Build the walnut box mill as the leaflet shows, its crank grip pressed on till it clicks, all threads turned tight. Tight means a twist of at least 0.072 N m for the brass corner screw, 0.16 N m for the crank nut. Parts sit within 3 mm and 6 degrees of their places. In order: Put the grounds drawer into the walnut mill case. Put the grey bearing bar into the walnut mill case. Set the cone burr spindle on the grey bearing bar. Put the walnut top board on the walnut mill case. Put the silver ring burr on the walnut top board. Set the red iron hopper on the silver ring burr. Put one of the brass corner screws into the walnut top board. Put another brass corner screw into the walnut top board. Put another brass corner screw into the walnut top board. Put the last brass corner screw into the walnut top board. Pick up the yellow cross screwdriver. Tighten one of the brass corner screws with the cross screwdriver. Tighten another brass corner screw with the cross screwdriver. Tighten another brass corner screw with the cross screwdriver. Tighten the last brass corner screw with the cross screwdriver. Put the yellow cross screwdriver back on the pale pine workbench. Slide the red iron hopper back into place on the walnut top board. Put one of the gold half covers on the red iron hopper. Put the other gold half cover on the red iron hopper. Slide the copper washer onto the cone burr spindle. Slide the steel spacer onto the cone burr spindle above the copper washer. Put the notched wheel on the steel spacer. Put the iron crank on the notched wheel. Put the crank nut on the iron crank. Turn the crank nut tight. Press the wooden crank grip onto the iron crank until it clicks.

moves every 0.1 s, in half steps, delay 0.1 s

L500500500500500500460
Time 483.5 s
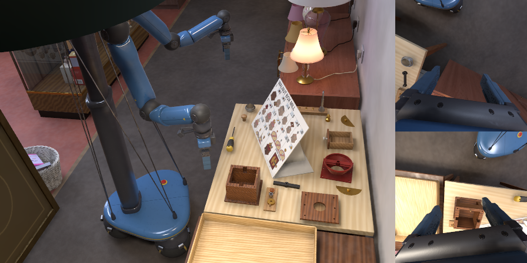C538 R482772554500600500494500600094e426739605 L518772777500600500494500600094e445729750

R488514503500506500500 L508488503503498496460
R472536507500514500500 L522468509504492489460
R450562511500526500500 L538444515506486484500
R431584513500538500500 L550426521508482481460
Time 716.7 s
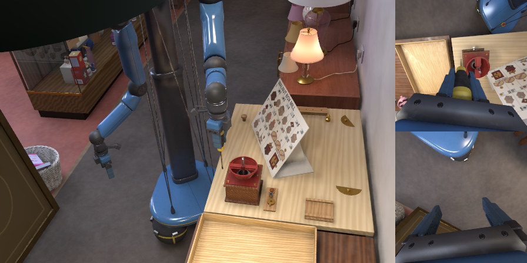C538 R349848631500600500552500415094e405744665 L500746544500600500531500595030e501706621

L514552520500388500500
L511554514500392500500
L510552510500404500500
L507548505500422500500
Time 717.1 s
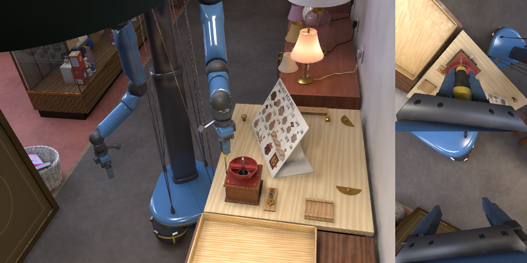C538 R348848631500600500552500415094e405744665 L502757547500600500453500588030e502711626

L504540501500450500500
L500530502500476500500
L498516502
L498504500500498500500
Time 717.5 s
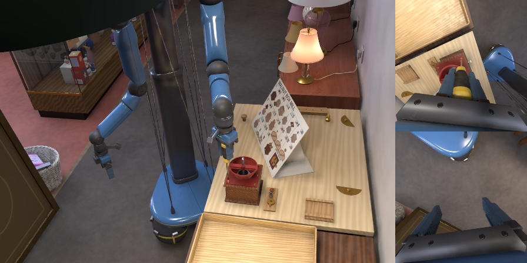C538 R348848631500600500552500415094e405744665 L503764547500600500433500574030e502713627

hold
hold
L500506502498500498500
L499510504
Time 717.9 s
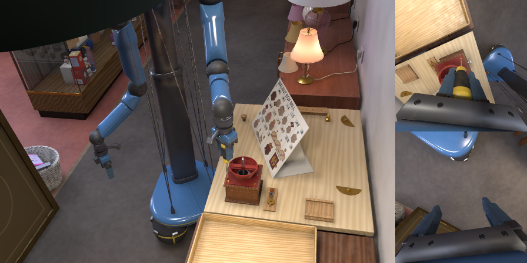C538 R348848631500600500552500415094e405744665 L503764547500600499433501574030e502713627

L499514504
L500512500500506500500
L500508500500538498500
L500506500500572498500
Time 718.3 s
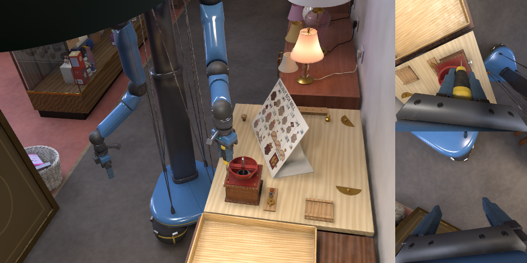C538 R348848631500600500552500415094e405744665 L502766548501600499442501582030e502714628

L500508500502598500500
L502506500502612500500
L502506500502616500500
L500506500500618500500
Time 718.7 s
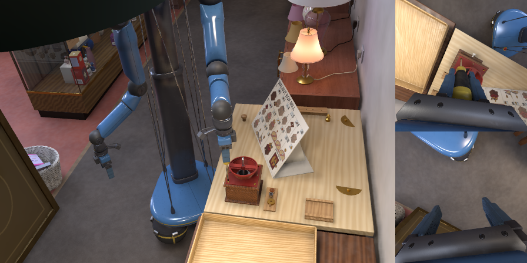C538 R348848631500600500552500415094e405744665 L502766547501600500519500598030e502713627

L500506500500618498500
L500506500500618498500
L502506500500618500500
L502506500502620500500
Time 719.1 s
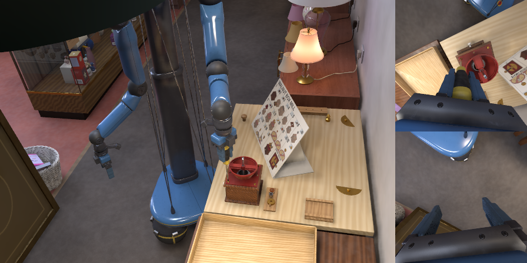C538 R348848631500600500552500415094e405744665 L502766548501600499588500547030e502714628

L500506498502618498500
L500506500500618498500
L500506500500620500500
L500506500500618500500
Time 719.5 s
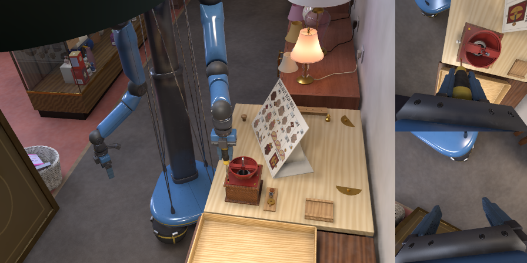C538 R348848631500600500552500415094e405744665 L502766548501600499592499460030e502713628

L500506500500618500500
L500506500500618500500
L500506498502620500500
L500506498502620500500
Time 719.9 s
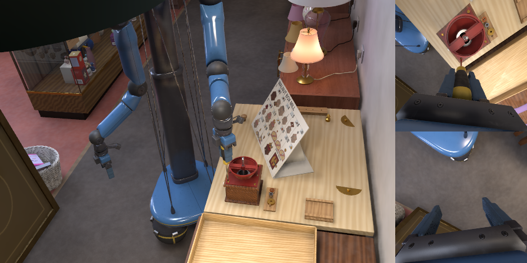C538 R348848631500600500552500415094e405744665 L503766548501600500526499403030e502713627

L500506500500618500500
L500506500500616500500
L500506500500606500500
L500504500500588500500
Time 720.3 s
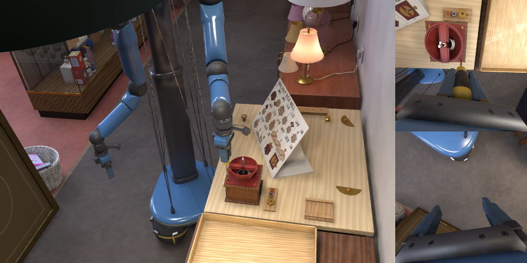C538 R348848631500600500552500415094e405744665 L503766547501600499444500417030e502713627

L500500500500552500500
L500494500500512500500
L500492500500466500500
L500496500498428502500
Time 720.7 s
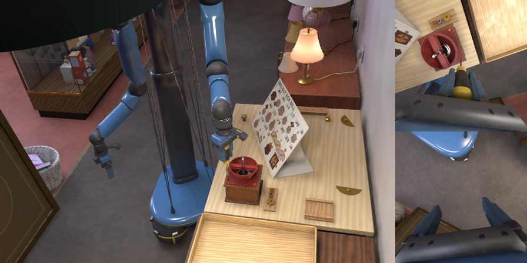C538 R348848631500600500552500415094e405744665 L503765547501600499435500424030e502714628

L498498502498402502500
L500500502500388500500
L500500500500384500500
L500500500498384500500
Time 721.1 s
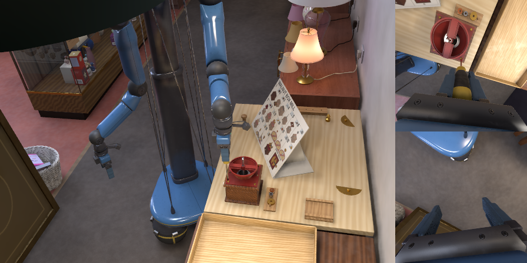C538 R348848631500600500552500415094e405744665 L503765548501600499510499400030e502714628

L500502500498384502500
L500502500500382502500
L500500500500382502500
L500500500498382500500
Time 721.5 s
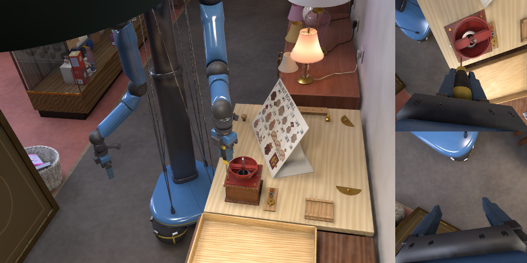C538 R348848631500600500552500415094e405744665 L502765547501600499584499445030e502713628

L500500502498382500500
L500500502500382502500
L500500500500382502500
L500500500498382500500
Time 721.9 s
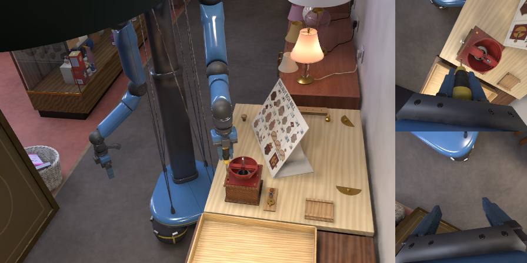C538 R348848631500600500552500415094e405744665 L503765548501600500595500532030e502713627

L500500500498382500500
L500500500498382502500
L500500500498384502500
L500502500500384502500
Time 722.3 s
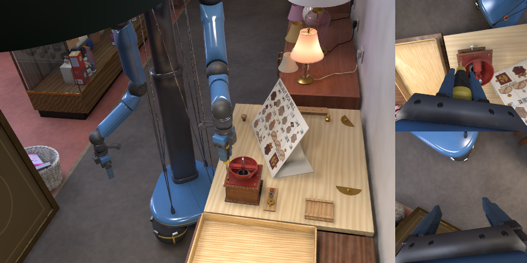C538 R348848631500600500552500415094e405744665 L503765547501600499535501594030e502714628

L500500500500382500500
L500500500498384500500
L498500502498394500500
L500502502500412502500
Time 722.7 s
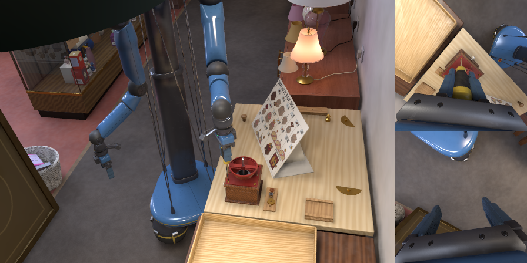C538 R348848631500600500552500415094e405744665 L502765548501600499452501588030e502714628

L500506500500448500500
L500512500500482500500
hold
hold
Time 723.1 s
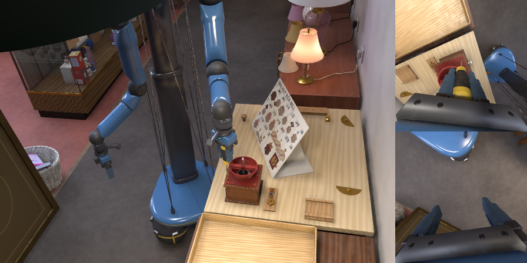C538 R348848631500600500552500415094e405744665 L502766547501600499433501574030e502713628

L500506502500538500500
L500506500500578500500
L500506500502600500500
L500506500502612498500
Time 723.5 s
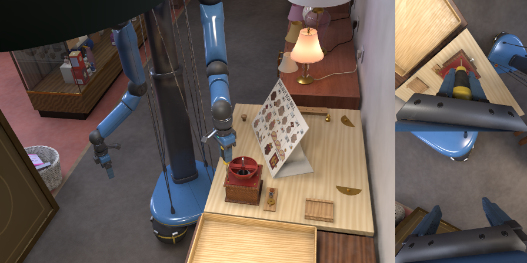C538 R348848631500600500552500415094e405744665 L502766547501600499474501597030e502713627

L500506500500620498500
L502506500500620500500
L502506500500620500500
L500506500500620498500
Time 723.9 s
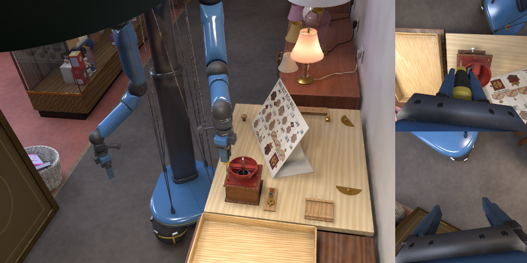C538 R348848631500600500552500415094e405744665 L502766548501600499559500581030e502713628

L500506500500620498500
L500506500502620498500
L500506500502620500500
L500506500500620500500
